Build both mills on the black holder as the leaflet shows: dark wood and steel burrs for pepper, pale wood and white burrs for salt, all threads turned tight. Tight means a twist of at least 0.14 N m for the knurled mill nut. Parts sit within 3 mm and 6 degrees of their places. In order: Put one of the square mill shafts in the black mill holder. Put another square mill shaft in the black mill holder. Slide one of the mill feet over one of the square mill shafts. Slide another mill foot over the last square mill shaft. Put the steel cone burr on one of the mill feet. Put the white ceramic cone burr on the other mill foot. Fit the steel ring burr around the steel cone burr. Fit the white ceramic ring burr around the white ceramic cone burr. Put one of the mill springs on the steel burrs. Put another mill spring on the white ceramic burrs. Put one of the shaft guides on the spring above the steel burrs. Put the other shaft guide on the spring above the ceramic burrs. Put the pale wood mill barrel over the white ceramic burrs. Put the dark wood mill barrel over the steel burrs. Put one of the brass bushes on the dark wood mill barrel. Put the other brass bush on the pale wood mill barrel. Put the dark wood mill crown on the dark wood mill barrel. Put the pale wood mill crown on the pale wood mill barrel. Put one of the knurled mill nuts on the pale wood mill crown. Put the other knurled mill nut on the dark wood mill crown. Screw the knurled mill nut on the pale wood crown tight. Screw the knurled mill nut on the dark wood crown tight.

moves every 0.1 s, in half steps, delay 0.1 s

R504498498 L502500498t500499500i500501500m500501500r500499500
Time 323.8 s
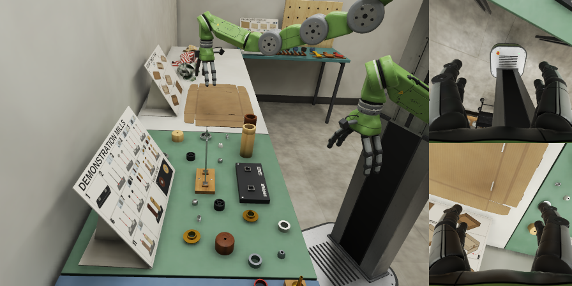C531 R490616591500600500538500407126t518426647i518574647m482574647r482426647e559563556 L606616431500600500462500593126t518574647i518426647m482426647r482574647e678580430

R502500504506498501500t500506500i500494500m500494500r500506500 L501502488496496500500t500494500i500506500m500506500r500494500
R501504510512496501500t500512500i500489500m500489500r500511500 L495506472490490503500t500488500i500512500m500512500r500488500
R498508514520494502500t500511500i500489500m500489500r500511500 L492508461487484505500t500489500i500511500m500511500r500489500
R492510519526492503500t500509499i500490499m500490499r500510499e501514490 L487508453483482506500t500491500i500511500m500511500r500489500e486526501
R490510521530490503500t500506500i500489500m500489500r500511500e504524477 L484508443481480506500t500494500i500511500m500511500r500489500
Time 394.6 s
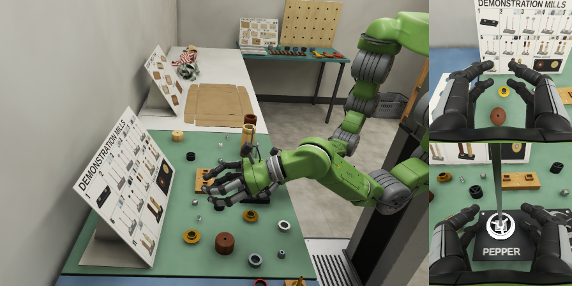C531 R536657446415553498498501600070t518457647i518543647m482543647r482457647e636646503 L501616389410544505506500600024t518520647i518480647m482480647r482520646e621627406

hold
R518488502 Lt500505500i500495500m500495500r500505500
R534476502 L502500502i500494500m500494500r500506500
R548458501m500499500 L502508500500492500500t500504500
R552444500500500502500m500498500 L502518498500484500500t500502500
R538422502e497494492 L502534496500474500500
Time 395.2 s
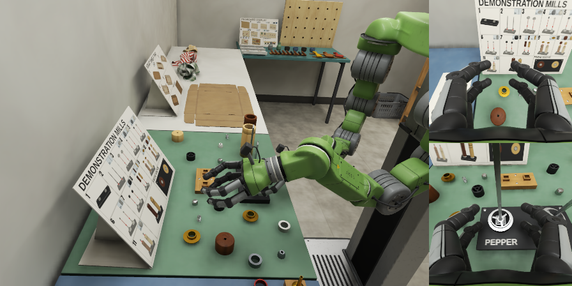C531 R541653446415553498498501600070t518457647i518543647m482545647r482457647e638646505 L500617389410544504504500600033t518525647i518475647m482475647r482525646e621627406

R520404502e485490475 L501546494500466498500
R506392501500498502500e474482463 L501550494500462498500
R502388500e471476457 L501550494500460500500
R502390502e467472451 L501554494500460500500
R502390502500500502500e464468448 L501552492500460500500
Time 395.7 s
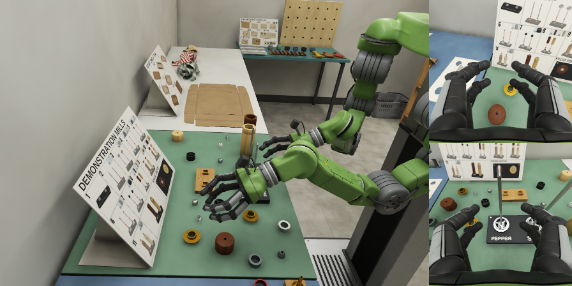C531 R547629446414551497497500600070t518457647i518543647m482544647r482457647e635642499 L500628387413545478475500597035t518526647i518474647m482474647r482526646e625631410

R499390506500498502500 L499550492500460500500
R493392513500498502500 L499546494500464500500
R482406534500498502500 L500536496498472498500
R470422556498498504500 L502524498498480498500
R458448579 L502510500500488500500
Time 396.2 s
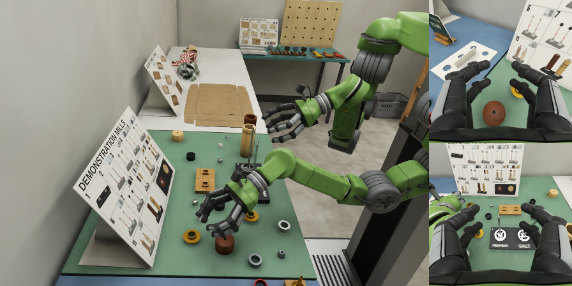C531 R545601449414550496495500600070t518457647i518543647m482544647r482457647e625633487 L500641384425545452446500584035t518526647i518474647m482474647r482526646e621633413

R451474590500498502500 L502502502
R448490594500498502500
R446496594500498504500
R448498594
R448500596500500504500e476504541
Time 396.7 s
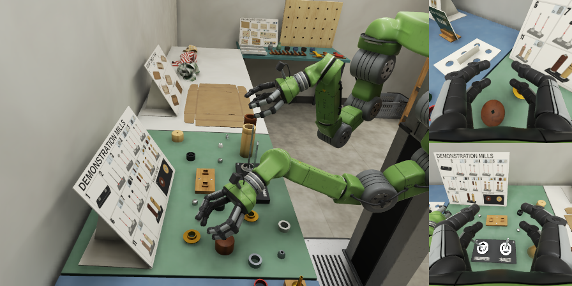C531 R531594471413549494493500600070t518457647i518543647m482544647r482457647e618631496 L500643384428545448441500581035t518526647i518474647m482474647r482526646e620633414

R448498594e474504541
R446498594500498504500e472500541
R448498594e470498543 Le498498500
R448502594
R449510592498500504500
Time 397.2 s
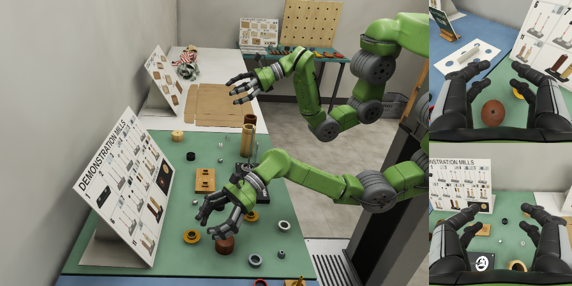C531 R517594496412547492491500600070t518457647i518543647m482544647r482457647e611631507 L500643383428546448441500581035t518526647i518474647m482474647r482526646e620634414

R449522590498498504500
R453540584
R458556577500500502500
R465568564500500504500
R471570551
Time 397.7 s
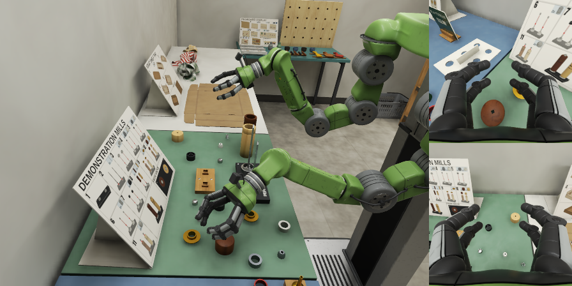C531 R503602519411545491490501599070t518457647i518543647m482544647r482457647e608632517 L500643384428545448441500581035t518526647i518474647m482474647r482526646e620634414

R480560536
R486540524500500502500
R495520511
hold
hold
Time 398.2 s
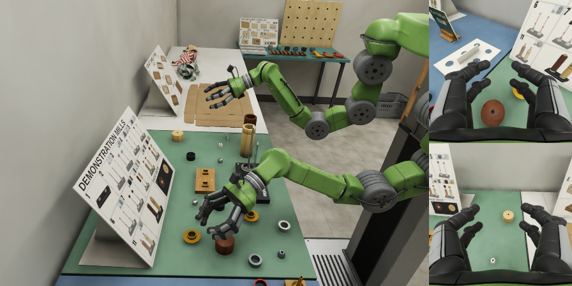C531 R497615528411544490489501599070t518457647i518543647m482544647r482457647e611637520 L500643384428545448441500581035t518526647i518474647m482474647r482526646e620634414

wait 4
R502498498
hold
hold
hold
B497500500
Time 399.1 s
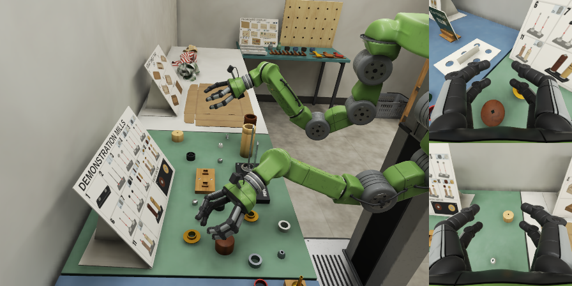C531 R498615528411544490489500599070t518457647i518543647m482544647r482457647e611637520 L500643384428545448441500581035t518526647i518474647m482474647r482526646e620634414

B487500500
B474500500
B460500500
B449500500
B440500500
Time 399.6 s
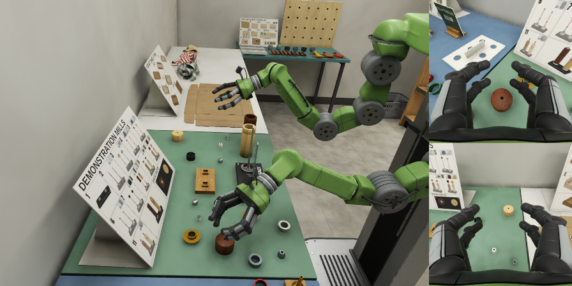C531 R509616528411544490489501599070t518457647i518543647m482544647r482457647e621637520 L512643384428546448441500581035t518526647i518474647m482474647r482526646e630634414

B437500500
B437500500
B440500500
B447500500
B457500500
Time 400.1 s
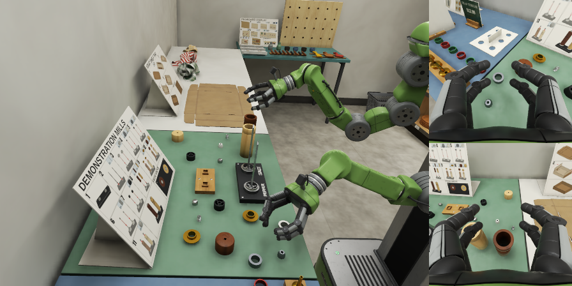C531 R542615529411544490489500599070t518457647i518543647m482544647r482457647e653637521 L545642385428545448441500581035t518526647i518474647m482474647r482526646e662634415

B469500500
B482500500
hold
hold
hold
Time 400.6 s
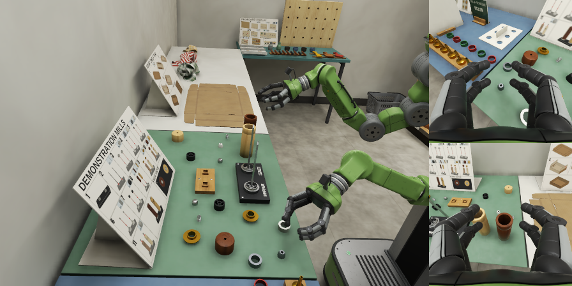C531 R554615529411544490489500599070t518457647i518543647m482544647r482457647e667637521 L557642385428545448441500581035t518526647i518474647m482474647r482526646e676634415

hold
hold
hold
hold
hold
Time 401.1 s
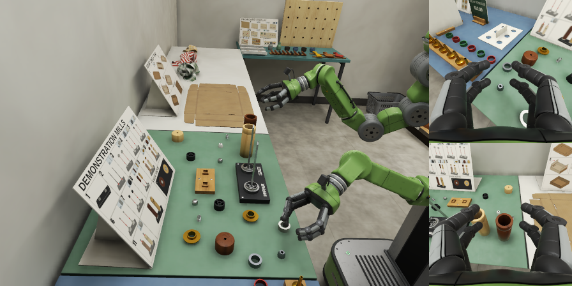C531 R554615529411544490489500599070t518457647i518543647m482544647r482457647e667637521 L556642385428545448441500581035t518526647i518474647m482474647r482526646e676634415

hold
hold
L502510500
L502524498
L502538496
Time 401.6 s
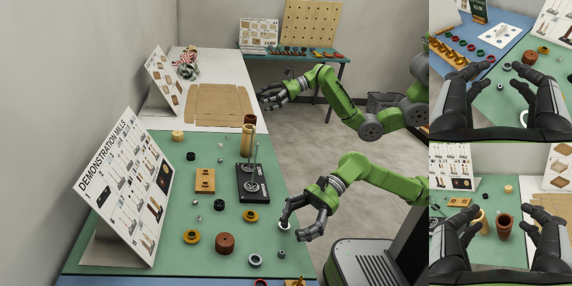C531 R553615529411544490489501599070t518457647i518543647m482544647r482457647e667637521 L556644385428546448441500581035t518526647i518474647m482474647r482526646e676634415

L500544496
L500540498
L500528498
hold
L502504500
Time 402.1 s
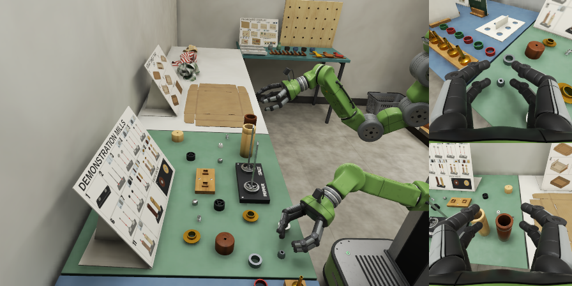C531 R553616529411544490489500599070t518457647i518543647m482544647r482457647e667637521 L555654384428545448441500581035t518526647i518474647m482474647r482526646e677636415

hold
hold
L496510498
L489522495
L485530494
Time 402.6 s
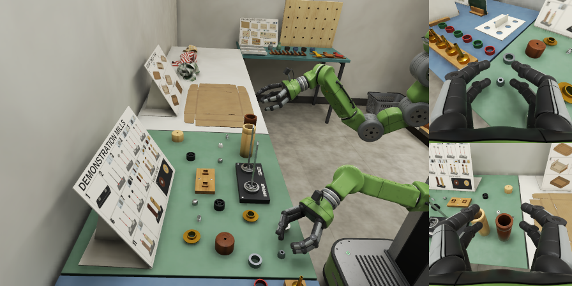C531 R553615529411544490489501599070t518457647i518543647m482544647r482457647e667637521 L555656384428546448441500581035t518526647i518474647m482474647r482526646e677637415

L487528491t500497500i500503500m500503500r500498500
L489526491t500491500i500509500m500508500r500492500
L493524491t500488500i500512500m500512500r500488500
L495514494t500498500i500502500m500502500r500498500
Lt500496498i500506498m500506498r500494498
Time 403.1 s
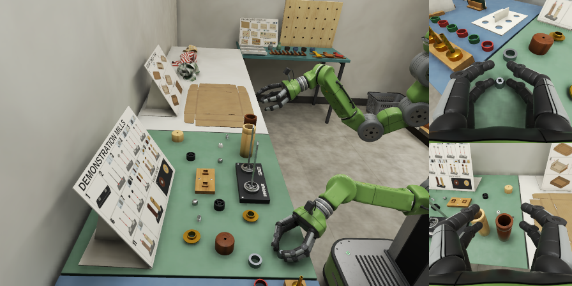C531 R553615529411544490489500599070t518457647i518543647m482544647r482457647e667637521 L551662382428545448441500581017t518516647i518483647m482482647r482518647e674638415

Li500505498m500506498
Lt500496499
Lr500496499
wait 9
L502484504500502500500
L499464510500504500500
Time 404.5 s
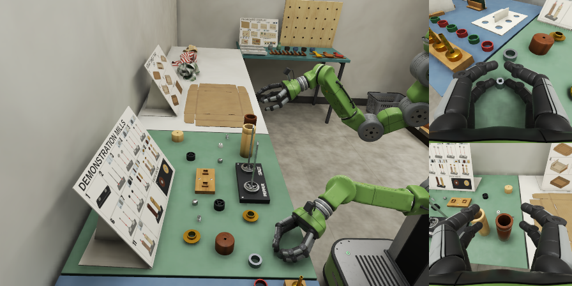C531 R553615529411544490489501599070t518457647i518543647m482544647r482457647e667637521 L551663382428545448441500581009t518513645i518488645m482483646r482517646e673638415

L493442531500510500500
L487432550500518500500
L485426562500524500500
L483424566500526500500
L481422566500526500500
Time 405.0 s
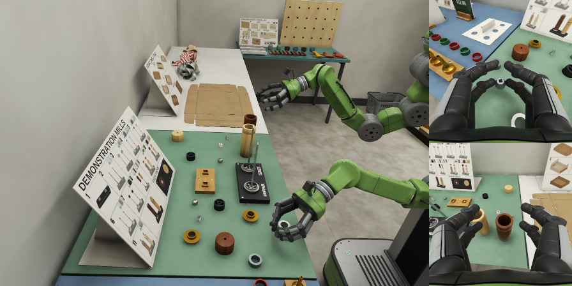C531 R553615529411544490489500599070t518457647i518543647m482544647r482457647e667637521 L548649392422545456451500587009t518513645i518488645m482483646r482517646e673634416

L481424566500526500500
L481424566502526500500
L483424564502526500500
L483422566500526500500
L481424566500526500500
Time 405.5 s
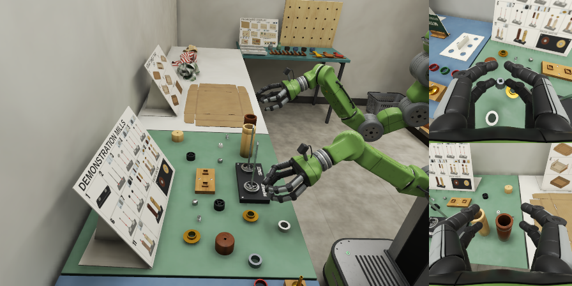C531 R553616529411544490489500599070t518457647i518543647m482544647r482457647e667637521 L542629410414545476473500596009t518513645i518488645m482483646r482517646e668628418

L481422566502526500500
L481422566502526500500
L481424566500528500500
L481432568500528500500
L480456575500528502500
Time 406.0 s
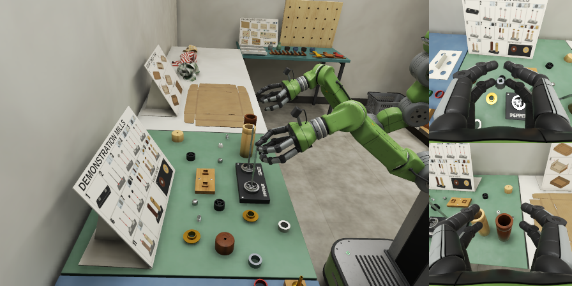C531 R553616529411544490489500599070t518457647i518543647m482544647r482457647e667637521 L537609428411546496496500600009t518513645i518488645m482483646r482517646e659619421

L478482577500526502500
L482502560502520500500
L490510539502514500500
L498510518
hold
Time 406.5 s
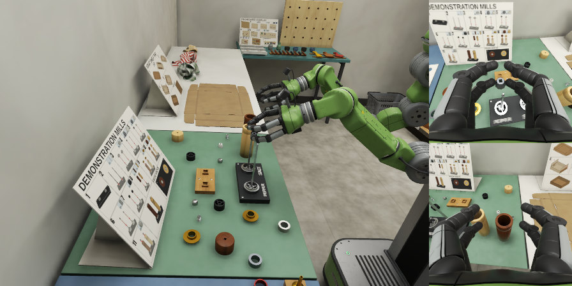C531 R553616529411544490489501599070t518457647i518543647m482544647r482457647e667637521 L531605446412546514516500599009t518513645i518488645m482483646r482517646e653614424

hold
hold
hold
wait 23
L510500499
L518502498500502500500
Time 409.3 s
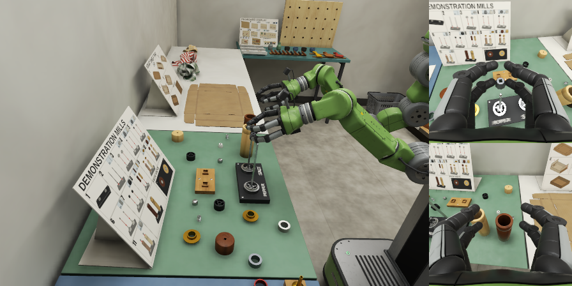C531 R553616529411544490489501599070t518457647i518543647m482544647r482457647e667637521 L531606446412545515516500599009t518513645i518488645m482483646r482517646e653614424

L522502498
L522502496
L516506498500500502500
L506510499
L502512498
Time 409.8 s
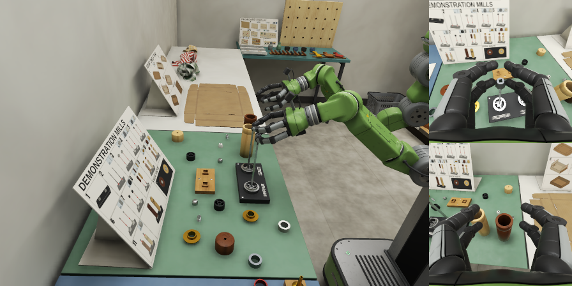C531 R553615529411544490489501599070t518457647i518543647m482544647r482457647e667637521 L536607446412545515517500599009t518513645i518488645m482483646r482517646e657616423

L502512498
L502514498
L502514500
L502514500
L504516500
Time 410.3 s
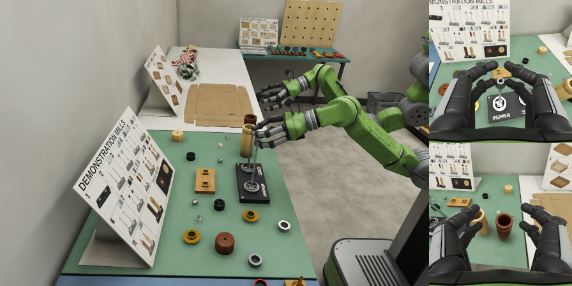C531 R553616529411544490489501599070t518457647i518543647m482544647r482457647e667637521 L536610446412545515517500599009t518513645i518488645m482483646r482517646e658618423

L504530498
L502548498
L502562500
L502570500
L502574500
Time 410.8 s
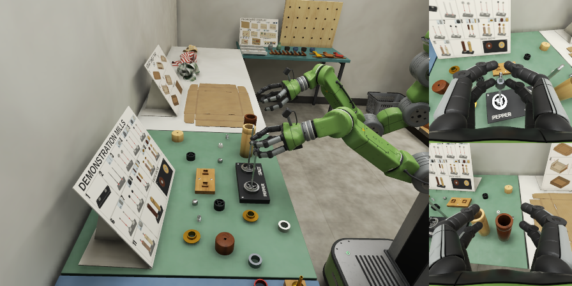C531 R553616529411544490489501599070t518457647i518543647m482544647r482457647e667637521 L536621446412545515517500599009t518513645i518488645m482483646r482517646e661623422

L502572498
L504572498
L502572498
L502568500
L502562500
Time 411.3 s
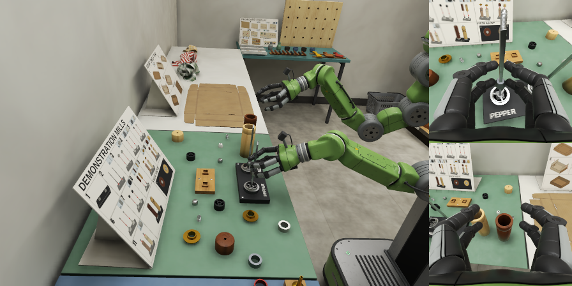C531 R553616529411544490489501599070t518457647i518543647m482544647r482457647e667637521 L536640446412545515517500599009t518513645i518488645m482483646r482517646e665629422

L504544500
L504526498
L502516500
L502514500
L502508500t500503500i500497500m500501499r500499499
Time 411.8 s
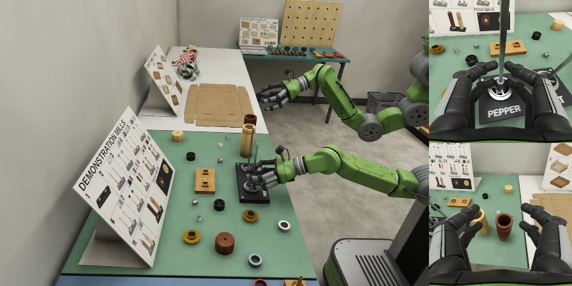C531 R553616529411544490489501599070t518457647i518543647m482544647r482457647e667637521 L536651446412545515517500599009t518513645i518488645m482483646r482517646e666632421

Lt500509501i500491501m500496500r500504500
Lt500512501i500487501m500492500r500507500
Li500489501m500492501r500507501
hold
hold
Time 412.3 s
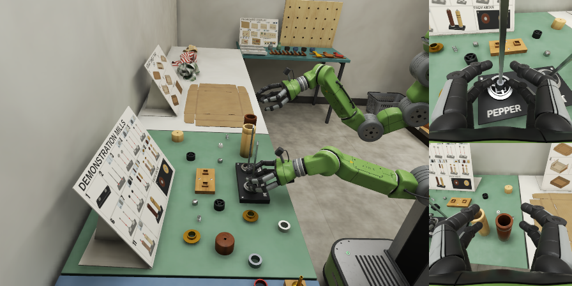C531 R553616529411544490489501599070t518457647i518543647m482544647r482457647e667637521 L536652446412545515517500599032t518524646i518477646m482477646r482523646e666633421

Lm500499500
hold
hold
R502500500500494500500t500505500i500495500m500494500r500505500 L518488496
R502500500500486500500t500511500i500489500m500489500r500511500 L535474492
R504500500500478502500t500512500i500488500m500488500r500512500 L551462485
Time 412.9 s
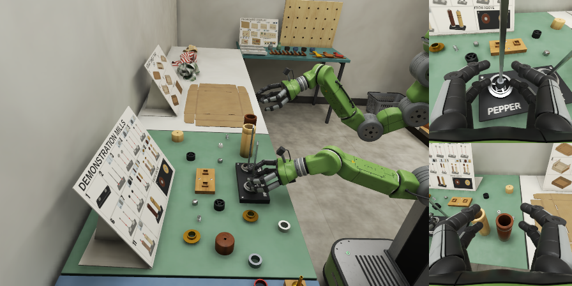C531 R553616529411544488486501599065t518460647i518541647m482541647r482460647e667637521 L538651445412545515517500599035t518526646i518474646m482474647r482525647e667633421

R506500497498470502500t500512500i500488500m500488500r500512500 L555454472
R504502498498466502500t500503499i500496499m500496499r500504499 L547448447500498500500
R502502500498464502500t500508498i500489498m500489498r500511498 L532446426500496500500
R502504500498464502500t500503500i500497500m500496500r500503500 L523446411500494500500
R502502500498464502500t500504499i500495499m500495499r500505499 L518446406500494500500
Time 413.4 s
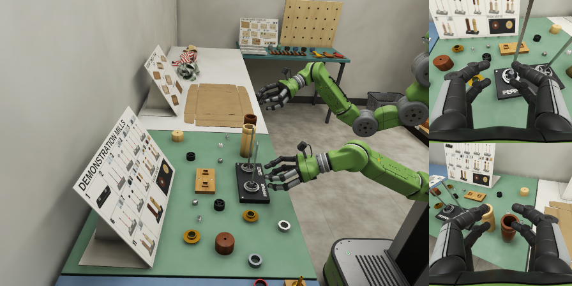C531 R554617528417542463460501591035t518475646i518525646m482525645r482475646e664635527 L549639433412545514515500599035t518526646i518474646m482474647r482525647e678633417

R502500498498464502500t500499501i500501501m500501501r500499501 L518446404500494500500
R502502498498464502500 L518446404500494500500
R502502500498464502500 L520444405500494502500
R502502500500464502500 L520446405500494502500
R502502498500464502500 L518450410500494500500
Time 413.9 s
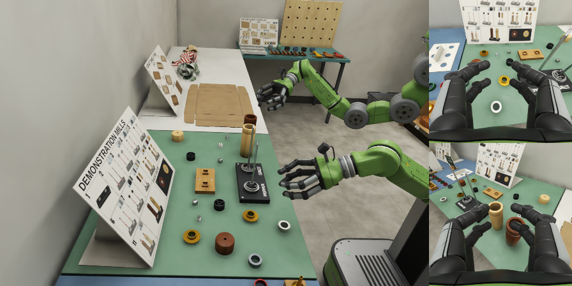C531 R554617527433540438432501574035t518474647i518525647m482525646r482475647e657630535 L554625408411544509510500599035t518526646i518474646m482474647r482525647e679630412

R502502498498462500500 L515452416500494500500
R502502498498464500500 L513462434
R502502498498464502500 L509476455500496500500
R502502498500466502500 L506486477
R500500498500470502500 L503494492
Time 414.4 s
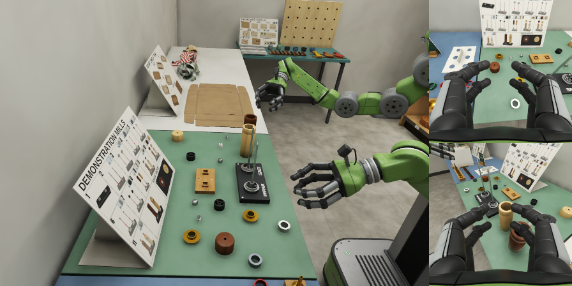C531 R555619526456538418412500547035t518474647i518525647m482526646r482475647e647621542 L557616391410544506507500600035t518526646i518474646m482474647r482525647e677626407

R502498496500476500500
R502498498500484500500
R502498498500492500500
hold
hold
